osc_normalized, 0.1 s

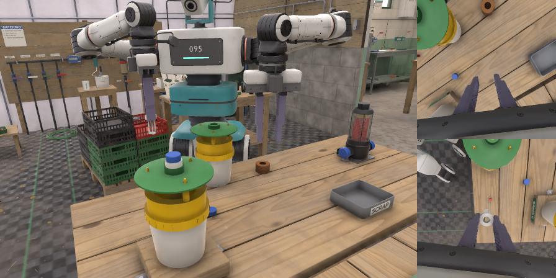R 486 -52 252, 0 0 -100, 87 49 0, 31. L 508 279 209, -1 -1 -100, -23 97 0, 37. Base. Camera 1212 280 452, -92 -21 -34, -21 98 -3

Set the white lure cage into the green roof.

[-0.074, 0.120, 0.049, 0.000, 0.000, 0.000, 0.58, 0.031, 0.042, -0.081, 0.003, 0.008, 0.008, 0.43, 0.000, 0.000, 0.000]
